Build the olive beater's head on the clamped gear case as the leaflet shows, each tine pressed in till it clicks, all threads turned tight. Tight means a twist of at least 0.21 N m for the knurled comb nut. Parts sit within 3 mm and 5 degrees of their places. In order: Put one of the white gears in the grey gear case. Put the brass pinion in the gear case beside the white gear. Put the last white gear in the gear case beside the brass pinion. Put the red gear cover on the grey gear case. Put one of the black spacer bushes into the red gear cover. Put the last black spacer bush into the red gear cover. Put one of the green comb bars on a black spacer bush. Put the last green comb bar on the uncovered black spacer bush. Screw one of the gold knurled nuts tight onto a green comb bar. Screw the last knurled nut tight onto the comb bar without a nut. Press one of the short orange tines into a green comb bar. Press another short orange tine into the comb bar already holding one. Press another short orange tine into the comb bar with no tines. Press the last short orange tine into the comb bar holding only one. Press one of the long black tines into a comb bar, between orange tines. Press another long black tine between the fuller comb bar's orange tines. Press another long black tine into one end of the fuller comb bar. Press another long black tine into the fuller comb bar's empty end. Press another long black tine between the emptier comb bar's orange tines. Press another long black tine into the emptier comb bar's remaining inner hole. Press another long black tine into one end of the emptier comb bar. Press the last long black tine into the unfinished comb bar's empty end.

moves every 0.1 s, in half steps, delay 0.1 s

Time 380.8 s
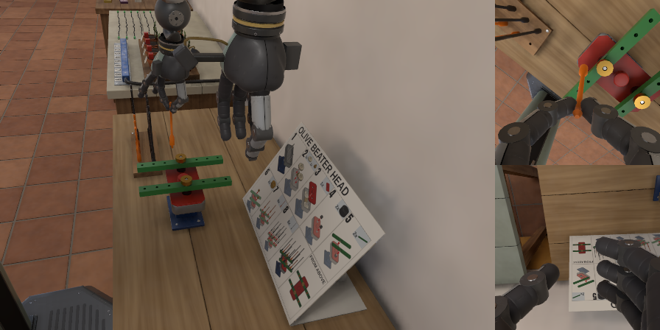C536 R506566357500600500470500595034t500474645i523525647m500526647r477525647e455477306 L462607458492600506579510439001t500511645i523418644m500492646r477415642e432502509

L574480439
L574492439
L571502440i500502501
L562512447
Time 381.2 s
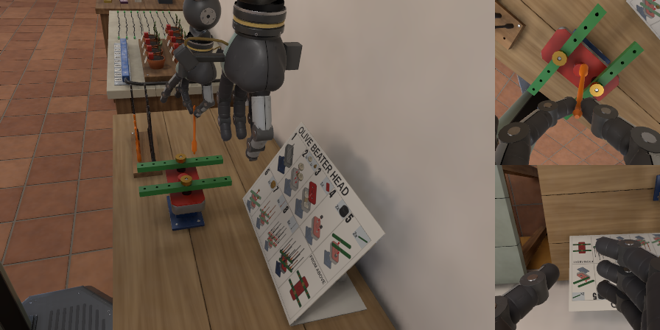C536 R506566357500600500470500595034t500474645i523525647m500526647r477525647e455477306 L478603444492600505579510439001t500511645i523421645m500492646r477418644e440501492

L547520460
L528526478
L513524491
L503516499
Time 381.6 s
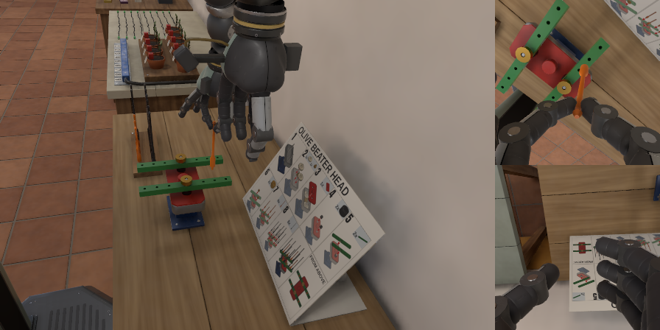C536 R506566357500600500470500595034t500474645i523525647m500526647r477525647e455477306 L490607435492600505579510439001t500511645i523422645m500492646r477418644e443506476

hold
L496498500501500498500
hold
L497498501
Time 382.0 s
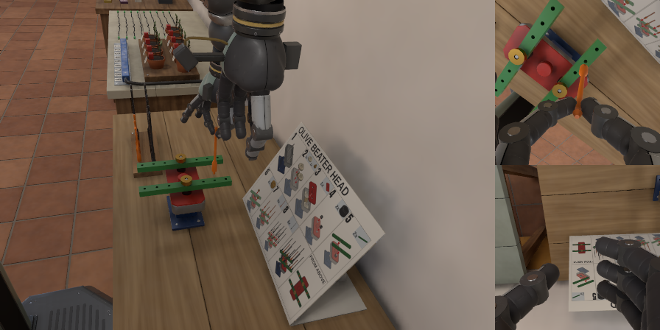C536 R506566358500600500470500595034t500474645i523525647m500526647r477525647e455477306 L490610434492600505579509439001t500511645i523422645m500492646r477418644e444507475

L498506504
L500514504
L498518504
L497516501
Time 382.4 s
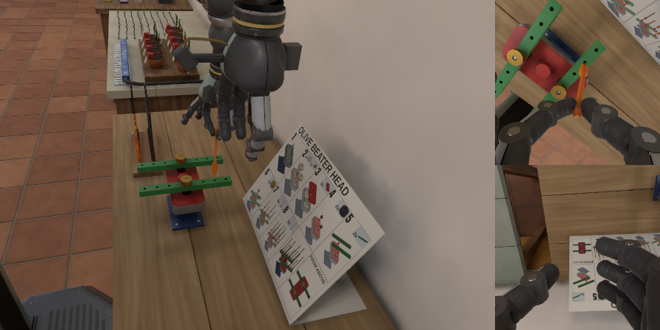C536 R506566357500600500470500595034t500474645i523525647m500526647r477525647e455477306 L491611434492600506579509439001t500511645i523422645m500492646r477418644e444508474

L497514501
L497512503
L495510502
L495510502
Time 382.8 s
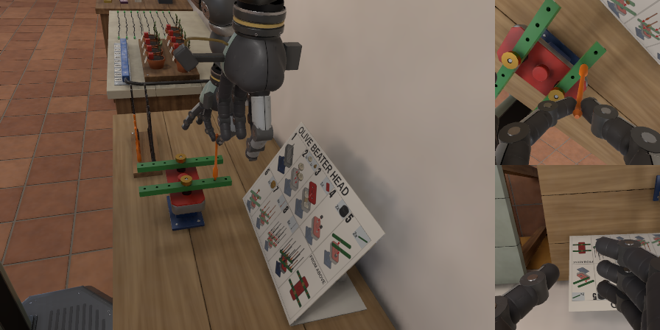C536 R506566357500600500470500595034t500474645i523525647m500526647r477525647e455477306 L491615434492600505579509439001t500511645i523422645m500492646r477418644e444511474

L497506501
L497502501
hold
hold
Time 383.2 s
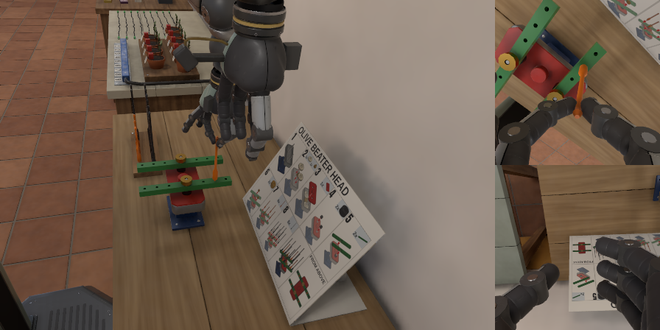C536 R506566357500600500470500595034t500474645i523525647m500526647r477525647e455477306 L491616434493600505579509439001t500511645i523422645m500492646r477418644e444512473

hold
hold
L495498502
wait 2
L497498503
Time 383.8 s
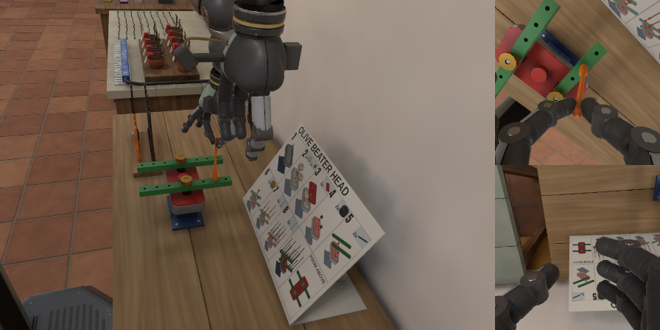C536 R506566357500600500470500595034t500474645i523525647m500526647r477525647e455477306 L491616434493600505579509439001t500511645i523422645m500492646r477418644e444512473

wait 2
Lt500496498m500505498
L497500503t500501500m500501500
L497502503m500499500
L496506500t500501500
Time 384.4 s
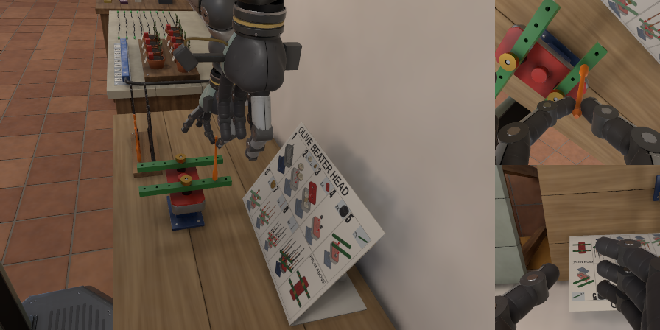C536 R506566357500600500470500595034t500474645i523525647m500526647r477525647e455477306 L491617435493600505579509439003t500512645i523422645m500491647r477418644e444512474

L496522500497500497500t500501500m500499500
L495542502494500493500t500501500
L494560504493500490500t500505500i500498499m500495500r500499499
L494568504493500490500t500507500i500487493m500492500r500489493
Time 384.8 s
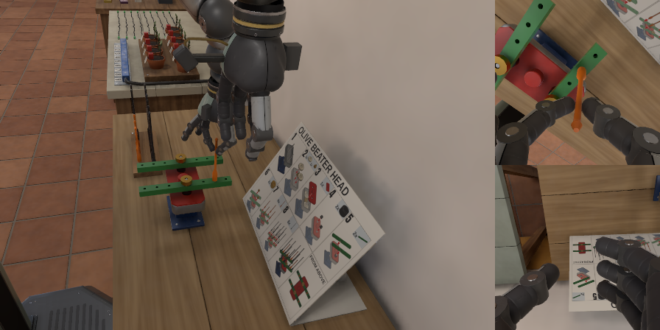C536 R506566357500600500470500595034t500474645i523525647m500526647r477525647e455477306 L491626435497600502579504439006t500514645i523422645m500490647r477418644e444517477

L495560502497500492500t500505500i500484490m500493500r500485490
L497548501498500495500i500483489r500484489
L496530498i500487491r500489491
L497518501i500490493r500493494
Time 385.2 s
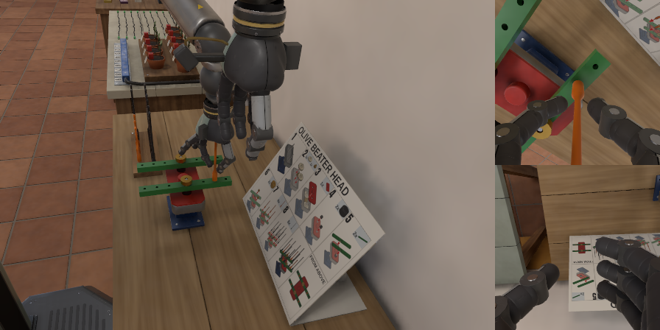C536 R506566357500600500470500595034t500474645i523525647m500526647r477525647e455477306 L490636435500600500579500439018t500518645i523406636m500483647r477404634e443523477

L497516503i500494495r500496496
L497520503i500497497r500497498
L494522504
L494526504
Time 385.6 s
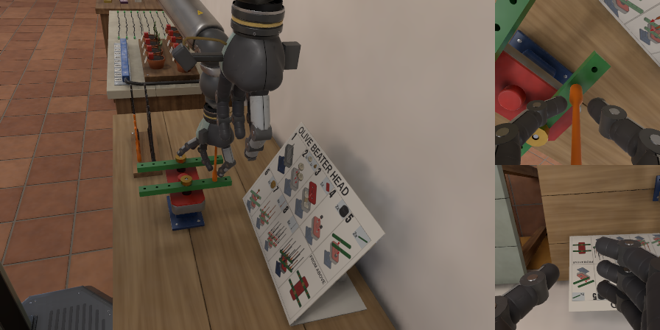C536 R505566357500600500470500595034t500474645i523525647m500526647r477525647e455477306 L491638434501600500579499439018t500519645i523399630m500483647r477398629e443526476

L494526504i500499499
hold
hold
hold
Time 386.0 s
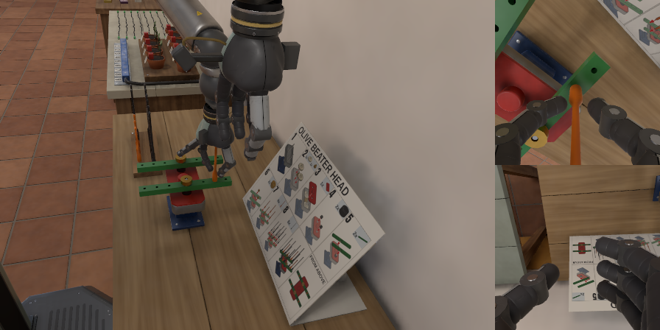C536 R505566357500600500470500595034t500474645i523525647m500526647r477525647e456477306 L491638434501600500579499439018t500519645i523398629m500483647r477397629e443526476

L492500503m500501500
L492474503
L497438503
L497404501
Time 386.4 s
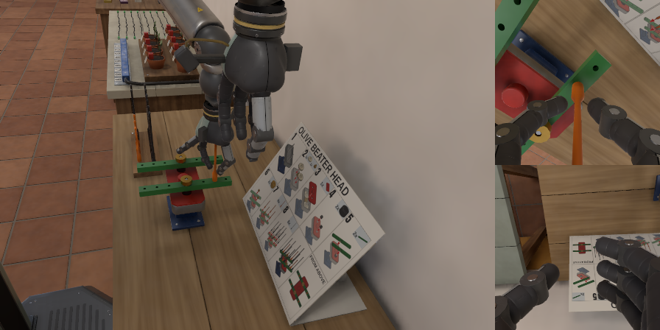C536 R507567357500600500470500595034t500474645i523525647m500526647r477525647e455477306 L491632435500600500579500439017t500519645i523398629m500484647r477398629e443522479

L493396501
L490408502500498500500
L485424509500490500500
L476444520499480502500
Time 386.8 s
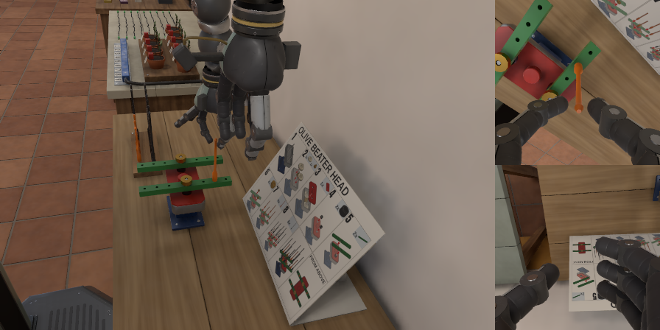C536 R506566357500600500470500595034t500474645i523525647m500526647r477525647e455477306 L490614435501600500580499440017t500519645i523398629m500484647r477398629e443511483

L456464537497466501500e484478554
L436476554497454501500
L420486564497444501500
L413494565497436503500
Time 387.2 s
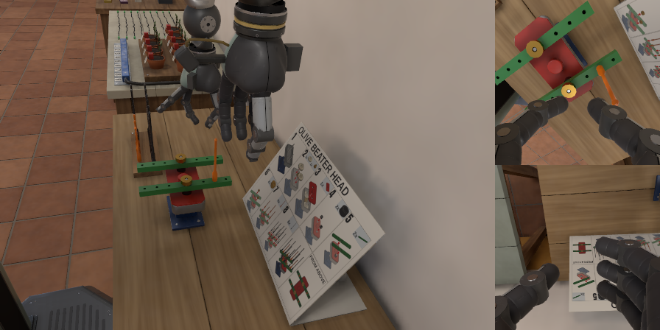C536 R506566357500600500470500595034t500474645i523525647m500526647r477525647e455478306 L480607444501600499594499465017t500519645i523398629m500484647r477398629e439506496

L412504567498428504500e455510587
L413508565498422504500e451498583
L415512564497418505500e445502576
L415516564497418505500
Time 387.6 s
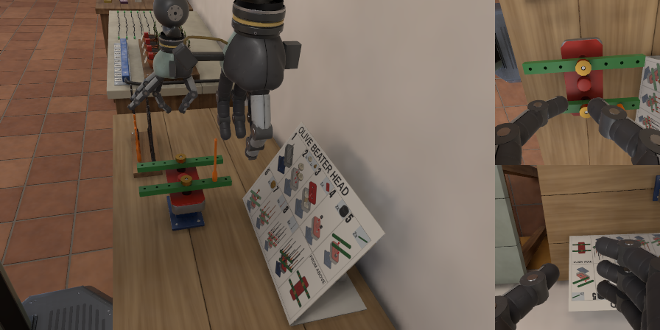C536 R506566358500600500470500595034t500474645i523525647m500526647r477525647e455477306 L461608458500600497598501520017t500519645i523398629m500484647r477398629e428507516

L414522566497418505500
L416524567497420505500
L419528571497424505500
L424530573497428505500e412520563
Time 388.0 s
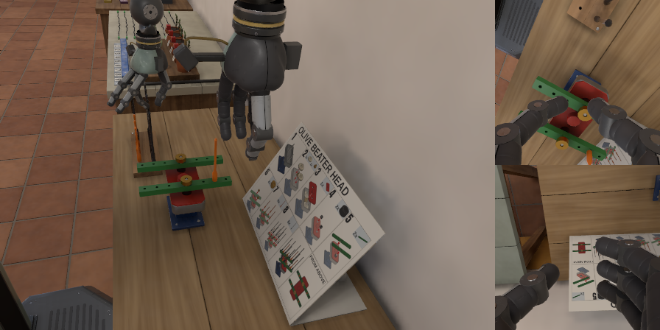C536 R506566357500600500470500595034t500474645i523525647m500526647r477525647e455478306 L443613472499600494569505572017t500519645i523398629m500484647r477398629e413512533

L432530572499438506500e411522554
L440532569499448506500e410528547
L451546559500460504500
L463560547499472502500
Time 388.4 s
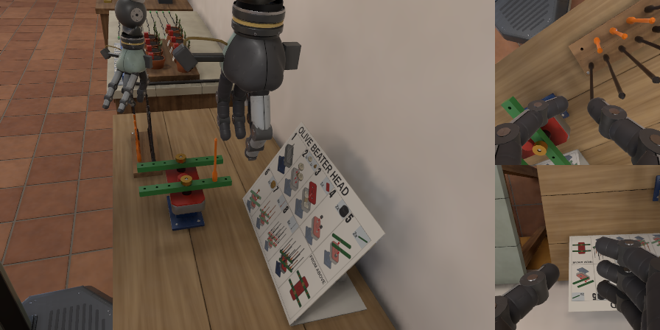C536 R506566358500600500470500595034t500474645i523525647m500526647r477525647e455478306 L428622489498600492528509596017t500519645i523398629m500484647r477398629e389519547

L474578532499486502500
L483590518
L492586507
L497572503e517534488
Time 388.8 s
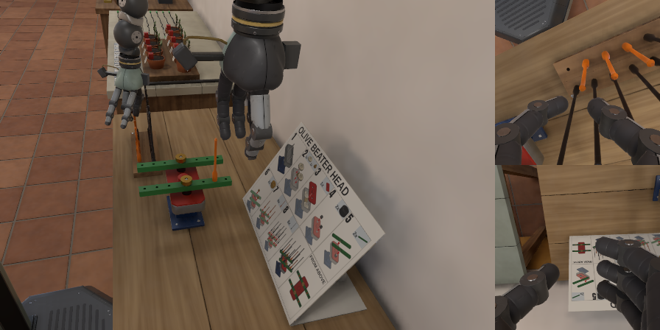C536 R506566358500600500470500595034t500474645i523525647m500526647r477525647e455478306 L425638494497600491521509597017t500519645i523398629m500484647r477398629e385526548

L496552500e516522490
L496536498
L498518499
L498504499
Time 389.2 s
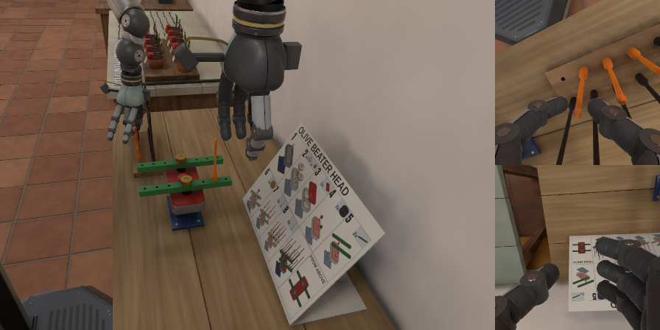C536 R506566358500600500470500595034t500474645i523525647m500526647r477525647e455478306 L425649494497600491521509597017t500519645i523398629m500484647r477398629e388532546

hold
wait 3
L501498498
hold
hold
